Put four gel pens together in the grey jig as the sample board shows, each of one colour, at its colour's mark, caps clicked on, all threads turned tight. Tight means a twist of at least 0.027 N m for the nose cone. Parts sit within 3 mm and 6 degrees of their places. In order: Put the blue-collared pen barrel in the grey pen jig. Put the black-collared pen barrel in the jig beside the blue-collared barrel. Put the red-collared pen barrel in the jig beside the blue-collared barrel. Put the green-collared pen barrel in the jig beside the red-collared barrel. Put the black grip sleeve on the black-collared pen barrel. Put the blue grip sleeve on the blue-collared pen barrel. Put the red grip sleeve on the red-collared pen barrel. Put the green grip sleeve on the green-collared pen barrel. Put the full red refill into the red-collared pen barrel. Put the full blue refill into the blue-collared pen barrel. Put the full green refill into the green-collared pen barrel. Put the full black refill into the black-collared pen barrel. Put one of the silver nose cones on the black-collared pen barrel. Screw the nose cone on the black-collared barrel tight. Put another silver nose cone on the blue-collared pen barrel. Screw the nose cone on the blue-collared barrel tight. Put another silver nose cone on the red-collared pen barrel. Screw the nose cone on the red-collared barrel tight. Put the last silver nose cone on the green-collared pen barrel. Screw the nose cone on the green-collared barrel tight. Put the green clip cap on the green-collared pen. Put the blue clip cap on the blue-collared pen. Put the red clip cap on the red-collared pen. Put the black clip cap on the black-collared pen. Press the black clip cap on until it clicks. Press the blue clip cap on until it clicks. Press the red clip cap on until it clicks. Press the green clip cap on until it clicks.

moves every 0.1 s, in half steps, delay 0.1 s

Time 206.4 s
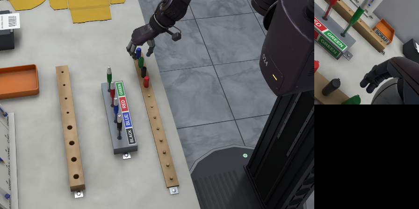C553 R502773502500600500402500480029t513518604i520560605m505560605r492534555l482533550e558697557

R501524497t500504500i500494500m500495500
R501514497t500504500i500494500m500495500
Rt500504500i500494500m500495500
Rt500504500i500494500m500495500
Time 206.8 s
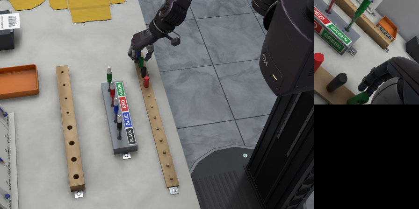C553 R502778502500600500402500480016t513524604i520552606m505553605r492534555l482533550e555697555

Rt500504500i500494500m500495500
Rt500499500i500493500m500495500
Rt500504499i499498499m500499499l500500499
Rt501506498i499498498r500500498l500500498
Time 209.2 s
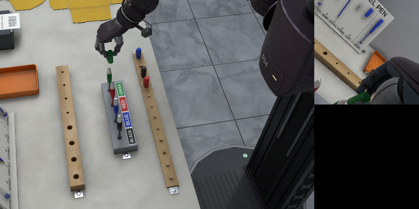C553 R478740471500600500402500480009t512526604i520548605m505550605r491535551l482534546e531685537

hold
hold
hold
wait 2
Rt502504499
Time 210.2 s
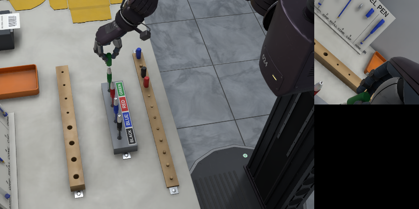C553 R478741470500600500402500480009t514526604i520548605m505549605r491535551l482534546e530686536

R502504499506500501500
R502508496510500500500
R502512496510500500500t500504499
R502516496
R502522499
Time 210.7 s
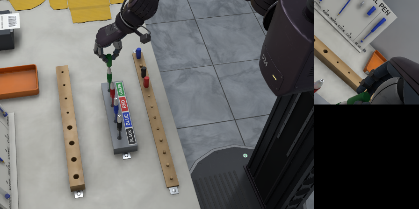C553 R478742470500600505402501480009t514526604i520548605m505549605r491535551l482534546e528685534

R502526499
R502526499e497504495
R503522498e498502497
R502516499
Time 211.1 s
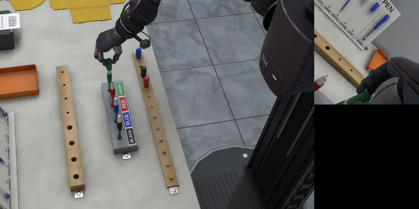C553 R478747470500600505402501480009t513526604i520548605m505549605r491535551l482534546e528687533

R503512498
R502506499
hold
hold
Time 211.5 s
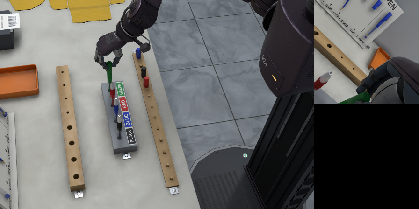C553 R478750470500600505402501480009t513526604i520548605m505549605r491535551l482534546e527688533

hold
Rt500502500i500499500m500499500
Rt499500500i500499500m500499500
Rt500498500i500502500m500502500
Rt500496500i500504500m500504500
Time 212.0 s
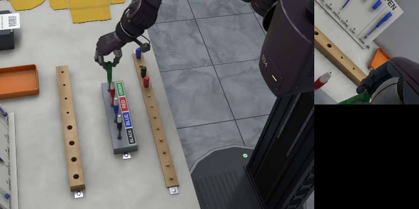C553 R478750470500600505402501480011t513525604i520548606m505550605r491535551l482534546e527688533

Rt500490500i501514500m500512500r500500501l500500501
Rt500493500i500513500r500500502l500499502
Rt500496500i499508500m500507500l501499502
Rm500502500r500500502l501499502
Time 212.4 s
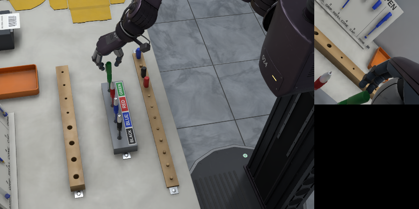C553 R478750470500600505402501480031t513517604i521561606m505561605r491534552l481533548e527688533

Rr500500502
Rl500500501
Rl500500501
Rr500499501
R502490499
R502478499
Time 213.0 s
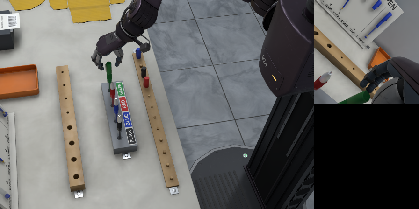C553 R478750470500600505402501480032t513517604i520561606m505561605r491534555l482533550e527688533

R507466507
R516458523
R528468549497500499500
R541494574
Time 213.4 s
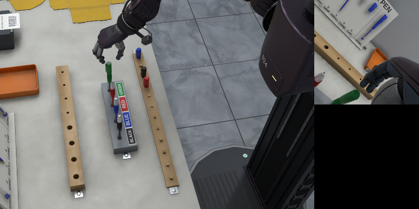C553 R479743473499600505402501480032t513517604i520561606m505561605r491533555l482533550e530686535

R548526588497500499500
R550548592497500499500
R548560584
R545568580497500499500
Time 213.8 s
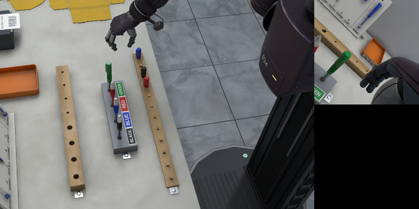C553 R488749490500600503402500480032t513517604i520561606m505561605r491533555l482533550e544691549

R543570577
R542572576497500499500
R537568569
R531562556
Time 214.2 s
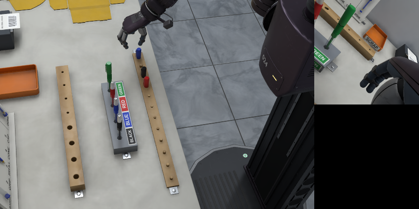C553 R496762505500600501402500480032t513517604i520561606m505561605r491533555l482533550e560696557

R522548539499500498500
R513536523
R508522512
R505512504
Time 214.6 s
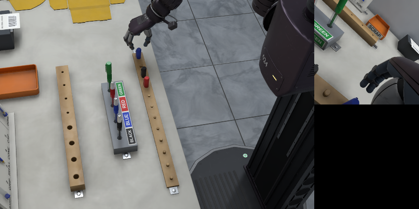C553 R500771512500600500402500480032t513517604i520561606m505561605r491533555l482533550e566698559

hold
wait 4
R498498497
hold
hold
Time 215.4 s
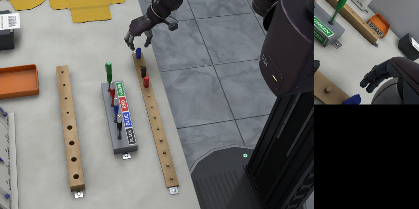C553 R500772513500600500402500480032t513517604i520561606m505561605r491533555l482533550e567698559

R499500498
hold
hold
R501512497t500505500i500493500m500495500
R501524497
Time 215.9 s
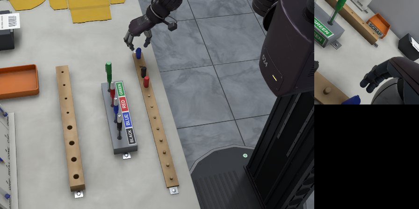C553 R500772513500600500402500480031t513517604i520561606m505561605r491533555l482533550e566698559

R501530497t500505500i500493499m500495500
R502526499t500504500i500493499m500495500
Rt500504500i500494500m500495500
Rt500504500m500495500
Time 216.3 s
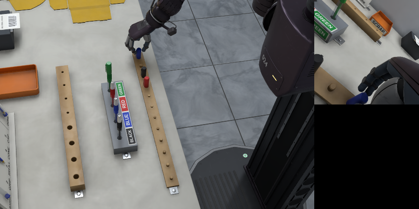C553 R500777513500600500402500480017t513523605i520551605m505554605r491533555l482533550e563698558

R501500497t500504500i500495500m500495500
Rt500505500i500494500m500495500
Rt500499500i500499500m500494500
Rt500503499i499497499m500499499
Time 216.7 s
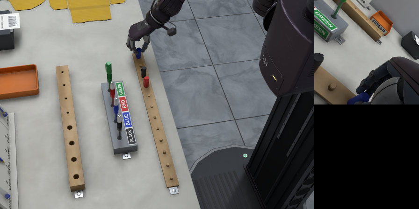C553 R500777512500600500402500480010t513526605i520547606m505549606r491533555l482533550e563698558

Rt500507498i499497498m500499498r500501499l501500499
Rr500500498l501500498
Rt501507498m500498499r500500497
Rl500500498
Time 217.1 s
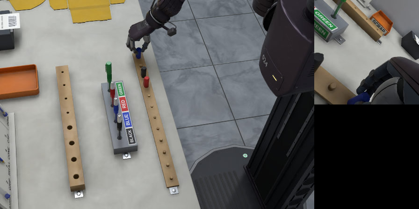C553 R500777513500600500402500480009t512526605i520547605m505550605r491534554l482533549e563698558

R501496497
R501486497
R499472496t501505499m500497499r500501499l500501499
R498452489
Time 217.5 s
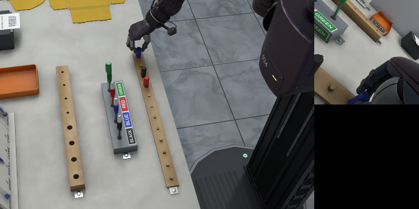C553 R500776512501600500402501480009t512527604i520547605m505550605r491534552l482533547e563698558

R496436476
R489424449
R484420424
R478420408
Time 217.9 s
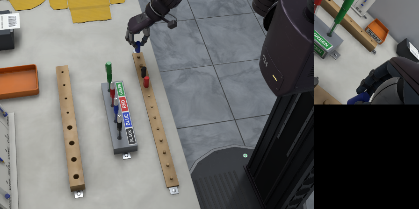C553 R499764506500600500402500480009t513526604i520547605m505549605r492534552l482534546e565697559

R478420404
R478424404
R478426401
R478436397e409462438
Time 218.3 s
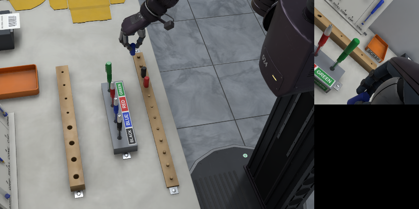C553 R494749489500600500402501480009t513526604i520547605m505549605r492534552l482534546e551694553

R476444390e406464426
R475458386e408464415
R475472382498500501500e413472404
R475486382e422462396
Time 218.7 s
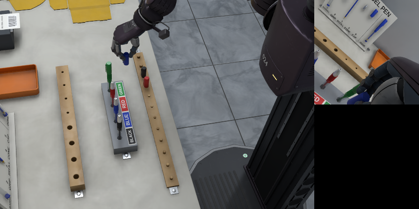C553 R489739468501600500402501480009t513526604i520547605m505549605r492534552l482534546e533688540

R478494387e435452394
R480500400e449464404
R484508419e463484421
R489514445
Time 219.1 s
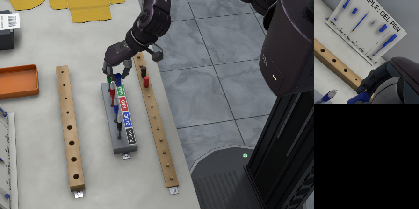C553 R485738447500600500402500480009t513526604i520547605m505549605r492534552l482534546e520680520

R495516467
R499510484
hold
R503500498
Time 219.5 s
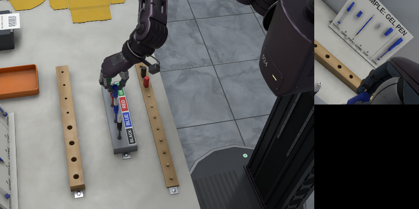C553 R483741441500600500402500480009t513526604i520547605m505549605r492534552l482534546e516681512

hold
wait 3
R504498499
hold
hold
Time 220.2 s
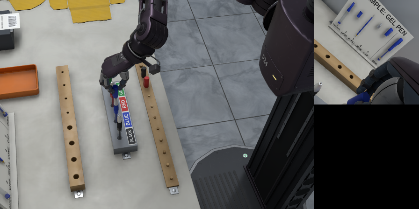C553 R484741441500600500402500480009t513526604i520547605m505549605r492534552l482534546e516681512

hold
R503504498503500501500
R502508496
R502514496503500501500
R503516498
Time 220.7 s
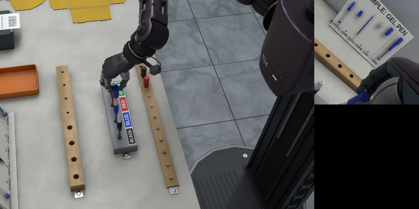C553 R484742441500600501402500480009t513526604i520547605m505549605r492534552l482534546e516681511

R503522498
R502526499
R502526499
R502522499
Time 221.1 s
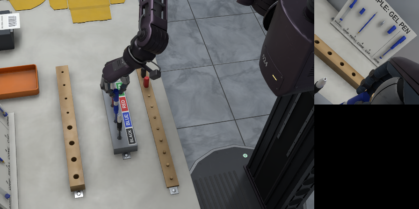C553 R484746441500600501402500480009t513526604i520547605m505549605r492534552l482534546e515683510

R502518499
R502512499
hold
hold
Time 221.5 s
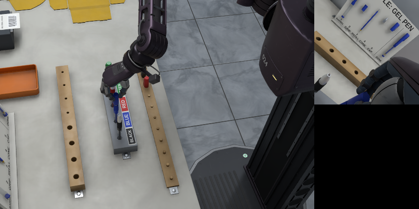C553 R484749441500600501402500480009t513526604i520547605m505549605r492534552l482534546e515686510

hold
Rt501504499i500498500m500498499
Rt500501500i500499500m500499500
Rt500499500i500501500m500501500
Rt500497500i500503500m500503500
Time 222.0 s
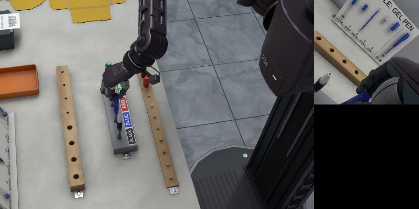C553 R484750441500600501402500480010t513526605i520548606m505549605r492534552l482534546e515686510

Rt500495500i500505500m500505500
Rt500490500i500514500m500512500r500500502l500500501
Rt500494500i500511500m500509500
Rl500500501
